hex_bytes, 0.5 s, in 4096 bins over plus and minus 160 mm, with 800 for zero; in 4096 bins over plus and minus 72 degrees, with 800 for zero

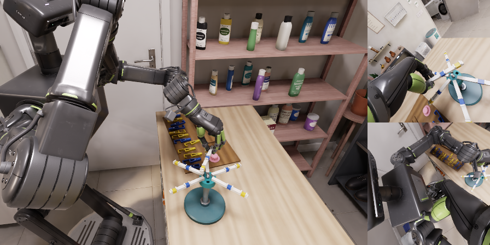R -247 231 542, -82 57 12, 51 60 62, 49, tips 15 15 124, 21 79 125, 4 79 125, -12 80 122, -27 82 110. L 102 525 578, 14 99 -7, -93 15 34, 6, tips 15 -36 124, 24 -56 126, 6 -57 125, -10 -42 56, -22 -42 51. Base. Camera 759, 1 59 81, 100 -2 0

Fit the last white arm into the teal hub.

7F17F38018008008007BD800800800800800800800800800800800800800800800C0474F97A7C5855624FFF81580180880380F800800800800800800800800800800800800800
